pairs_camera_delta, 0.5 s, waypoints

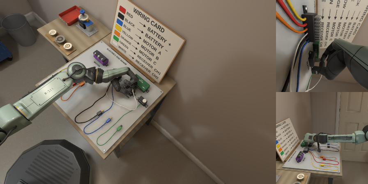R -17 -12 752, 67 68 31, 66 -73 19, 0, tips 22 44 128, 25 63 129, 8 53 87, -13 49 77. Base. Camera 717, 9 -43 -90

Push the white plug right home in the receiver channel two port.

position x=-2 y=+10 z=+13 rotation rx=-0.2 ry=-0.1 rz=+0.6 thumb thumb_x=+4 thumb_y=+24 thumb_z=-14 index index_x=+5 index_y=-20 index_z=-13 middle middle_x=+0 middle_y=+0 middle_z=-8 ring ring_x=+0 ring_y=+1 ring_z=-7 | base forward=+0 left=+0 turn_left=+0.0
